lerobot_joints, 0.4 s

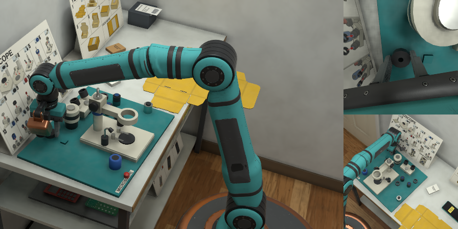R joints 1 15 98 0 68 -93, 784 -13 28, -1 0 -100, -100 -4 1, 39. Camera 249 1182 1158, 8 -78 -62, -98 -18 10
{"j1.pos": 1.0, "j2.pos": 14.9, "j3.pos": 97.5, "j4.pos": -0.1, "j5.pos": 67.6, "j6.pos": -93.2, "grip.pos": 35}

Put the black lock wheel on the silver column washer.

{"j1.pos": 1.0, "j2.pos": 14.2, "j3.pos": 95.8, "j4.pos": -0.1, "j5.pos": 70.1, "j6.pos": -93.2, "grip.pos": 26}
